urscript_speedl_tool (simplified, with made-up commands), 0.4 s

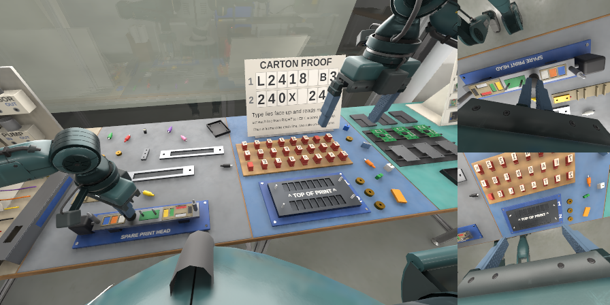R 264 223 330, 0 100 0, 99 0 14, 110. L -255 419 214, -1 100 0, -94 -1 34, 10. Base. Head -8 45. Camera 1298, 0 71 71, 100 0 0

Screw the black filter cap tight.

right: speedl(in_tool([0.000, 0.000, 0.000, 0.00, 0.00, 0.00]), a=5)
right: rq_move(0)
left: speedl(in_tool([0.001, 0.001, -0.018, 0.00, 0.00, 0.77]), a=5)
left: rq_move(231)
set_base([0.000, 0.000, 0.000])
set_head([0.00, 0.00])
